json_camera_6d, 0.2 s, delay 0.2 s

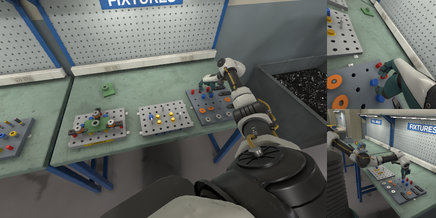R 264 -112 864, 1 64 77, -77 -49 41, 31, tips 15 24 124, 24 70 125, 7 70 125, -10 40 66, -21 40 59. Base. Head -30 50. Camera 1535, 0 -64 -77
{"arm": {"position": [0.264, -0.112, 0.864], "rotation": [-0.641, 0.592, -0.488, -0.767, -0.489, 0.415], "gripper": 0.031, "thumb": [0.015, 0.024, 0.124], "index": [0.024, 0.070, 0.125], "middle": [0.007, 0.070, 0.125], "ring": [-0.010, 0.040, 0.066], "little": [-0.021, 0.040, 0.059]}, "base": [0.000, 0.000, 0.000], "head": [-0.522, 0.871]}

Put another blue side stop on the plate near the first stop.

{"arm": {"position": [0.263, -0.091, 0.890], "rotation": [-0.641, 0.592, -0.488, -0.767, -0.489, 0.415], "gripper": 0.022, "thumb": [0.015, 0.029, 0.124], "index": [0.023, 0.066, 0.125], "middle": [0.007, 0.066, 0.125], "ring": [-0.010, 0.040, 0.066], "little": [-0.021, 0.040, 0.059]}, "base": [0.000, 0.000, 0.000], "head": [-0.522, 0.871]}
